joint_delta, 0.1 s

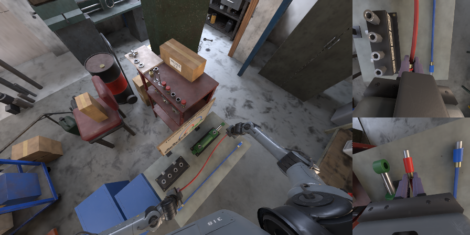R joints 3 46 -25 59 -39 -28 -54, 361 -538 69, 15 -10 -98, -94 -33 -11, 14. L joints 10 33 -95 107 4 -56 11, 110 2 135, 13 -31 -94, -98 -17 -8, 14. Torso joints 756. Base. Camera 218 -20 1027, 40 -14 -90, -33 -95 0

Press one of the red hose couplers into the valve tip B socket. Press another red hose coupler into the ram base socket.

R464527565537435558573486 L516531476524527564467486 B500500500
